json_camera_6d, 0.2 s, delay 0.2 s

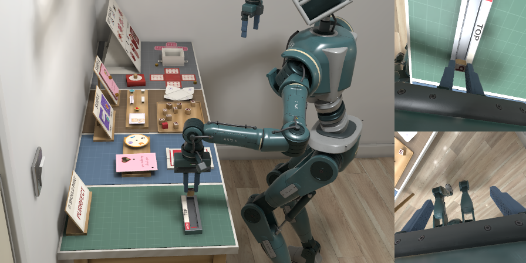R 224 -428 2246, -4 86 51, 49 -43 76, 110. L -20 177 1676, -4 86 51, -99 2 -11, 21. Base. Camera 1069, 4 -86 -51
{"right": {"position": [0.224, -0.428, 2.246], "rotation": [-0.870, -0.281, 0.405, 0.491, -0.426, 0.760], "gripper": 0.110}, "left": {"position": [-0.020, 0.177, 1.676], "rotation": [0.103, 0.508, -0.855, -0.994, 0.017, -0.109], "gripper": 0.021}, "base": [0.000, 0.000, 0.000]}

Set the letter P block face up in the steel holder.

{"right": {"position": [0.224, -0.428, 2.246], "rotation": [-0.870, -0.280, 0.405, 0.491, -0.426, 0.760], "gripper": 0.110}, "left": {"position": [-0.020, 0.191, 1.684], "rotation": [0.103, 0.508, -0.855, -0.994, 0.018, -0.109], "gripper": 0.012}, "base": [0.000, 0.000, 0.000]}
